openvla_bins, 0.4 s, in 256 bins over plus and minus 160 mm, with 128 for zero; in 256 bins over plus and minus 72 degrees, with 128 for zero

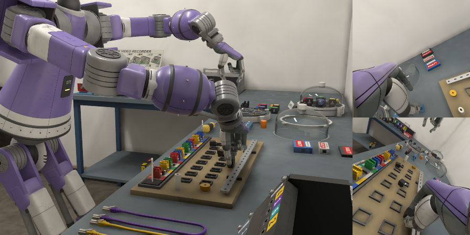R 152 116 1094, 3 97 26, 43 -24 87, 8, tips 15 32 124, 15 66 125, 6 44 72, -10 40 64. L 199 -136 1411, 0 98 21, -100 -1 8, 19, tips 15 -23 125, 15 -70 125, 6 -43 74, -10 -40 66. Base. Camera 384, 0 -98 -21

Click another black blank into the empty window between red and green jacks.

124 101 122 128 123 127 0 128 129 128 128 127 127 128 128 126 128 128 125 128 128 128 128 128 128 51 128 128 128 128 128 128 128 128 128 128 128 128 128 128 128
